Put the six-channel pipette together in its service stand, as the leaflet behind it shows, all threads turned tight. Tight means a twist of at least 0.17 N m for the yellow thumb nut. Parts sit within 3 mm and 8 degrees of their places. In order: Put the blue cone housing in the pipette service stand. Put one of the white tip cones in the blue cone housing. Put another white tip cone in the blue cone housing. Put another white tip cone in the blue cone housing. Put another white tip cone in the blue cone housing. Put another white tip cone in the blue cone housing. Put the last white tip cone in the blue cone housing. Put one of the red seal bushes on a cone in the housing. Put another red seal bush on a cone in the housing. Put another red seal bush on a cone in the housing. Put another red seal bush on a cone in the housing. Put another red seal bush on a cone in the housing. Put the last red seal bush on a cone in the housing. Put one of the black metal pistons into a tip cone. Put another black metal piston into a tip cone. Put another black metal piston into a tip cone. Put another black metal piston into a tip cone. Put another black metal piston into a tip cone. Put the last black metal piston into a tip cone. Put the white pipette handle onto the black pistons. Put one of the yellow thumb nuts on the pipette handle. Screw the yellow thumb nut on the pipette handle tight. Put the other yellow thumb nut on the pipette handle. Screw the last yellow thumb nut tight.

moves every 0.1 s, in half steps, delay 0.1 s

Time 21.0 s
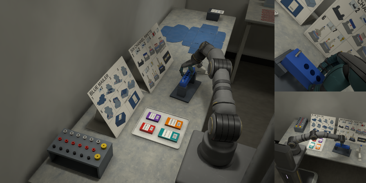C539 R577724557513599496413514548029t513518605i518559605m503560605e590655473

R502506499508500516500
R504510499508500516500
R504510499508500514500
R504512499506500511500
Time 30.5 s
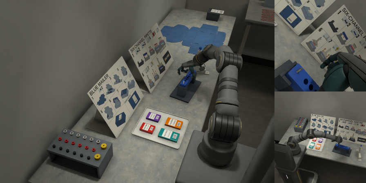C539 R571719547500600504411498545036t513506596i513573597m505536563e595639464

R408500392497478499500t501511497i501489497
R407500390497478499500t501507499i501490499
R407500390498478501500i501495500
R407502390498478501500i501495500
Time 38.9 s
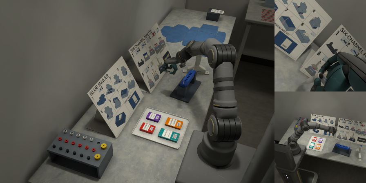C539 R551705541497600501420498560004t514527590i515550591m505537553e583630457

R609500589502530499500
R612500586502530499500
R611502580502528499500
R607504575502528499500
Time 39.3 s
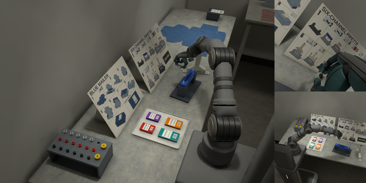C539 R569705556497600501431497572004t514527590i515550592m505537553e587638465

R598512566502524499500
R581520555503522501500
R555522539503516501500
R530516523
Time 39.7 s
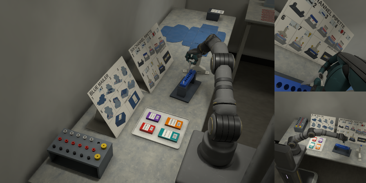C539 R584708567497600502441497581004t514527590i515550592m505537553e591649471

Rt501505498i501495497
R503502503t501503499i501497498
Rm500500501
hold
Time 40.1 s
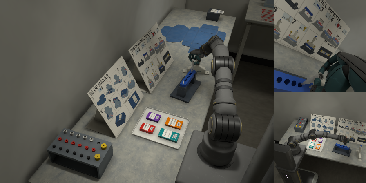C539 R587709569497600503444496583004t515527590i515550591m505537553e592651471

Rm500500502
hold
R497498499
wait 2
R494510500497500493500
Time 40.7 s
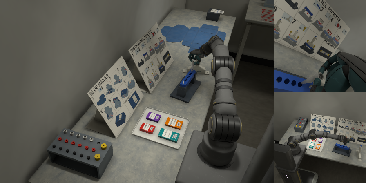C539 R587709569497600503444496583004t515527591i516550591m505537555e592650471

R492522501495500487500
R493538503495500487500
R496552501
R500558500
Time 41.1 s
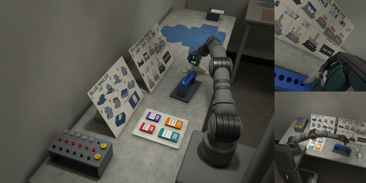C539 R586714569503600501444501583004t515527591i516550591m505537555e590653473

R497560499
R497556499
R497548499
R500538500
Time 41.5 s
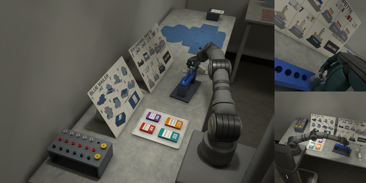C539 R586724569504600500444502583004t515527591i516550591m505537555e590656474

R500526500i500498499
Rt500501500i500499500
Rt500499500i500501500
Rt500498500i500501500
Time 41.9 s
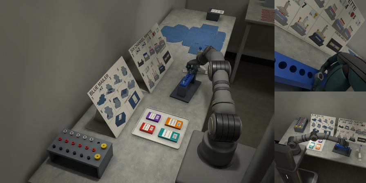C539 R586727569504600501444502583005t515526591i515551592m505537555e591658474

Rt500498500i500502500
Rt500497500i500502500
Rt500496500i500504500
Rt500497500
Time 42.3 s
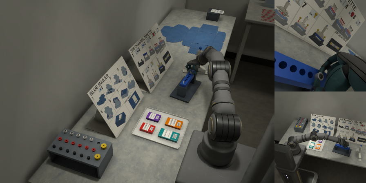C539 R586727569504600501444502583010t515523591i515554592m505537555e591658474

Rt500499500
R497490499
R497474499
R488456490m500499502
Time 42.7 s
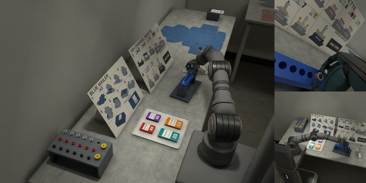C539 R586726569504600501444502583012t515522591i515556592m505537555e590657474

R472444470497502499500i499501500m500499504e473434474
R449444444m500500505e460406457
R427450421495502498500m500500505
R414460402495504498500
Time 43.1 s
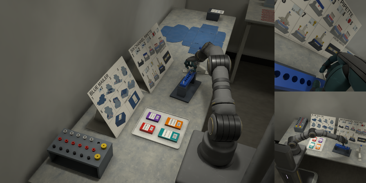C539 R580717562504600500444503583012t514522591i514557592m505537560e585644468

R406470392492504497500
R404478389492504497500
R404484387490502495500
R404486387490502495500
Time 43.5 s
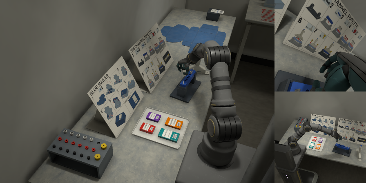C539 R565713544506600496446507584012t515522591i514557592m505537562e578629456

R402486388490504495500
R404488389490504497500
R402488389492504497500
R403490391492502497500
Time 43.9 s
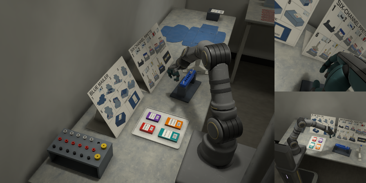C539 R549711526508599491448512585012t515522591i514557592m505537562e572621443

R403492391492502497500
R403492391495504498500
R401494392496504500500
R401494392
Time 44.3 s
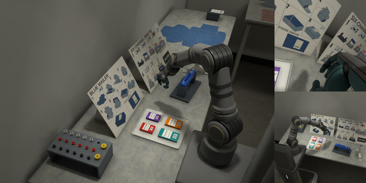C539 R534710508510599488450515585012t515522591i514557592m505537562e569617431

R399496393498504501500
R399496393
R398498393501504502500
R396500394501504504500
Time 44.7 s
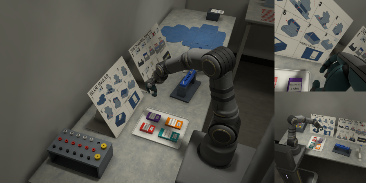C539 R518709490509599488451515586012t515522591i514557592m505537562e568615423

R396500394504504505500
R394502395504504505500
R393504397506504504500
R390508403507504506500
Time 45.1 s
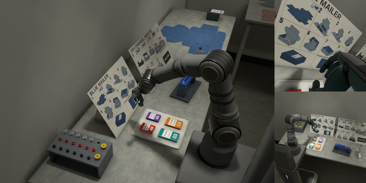C539 R501709473507599490453512587012t515522591i514557592m505537562e564616417

R389512405507504506500
R385516407507504506500
R384520409508504505500
R383526412508502505500
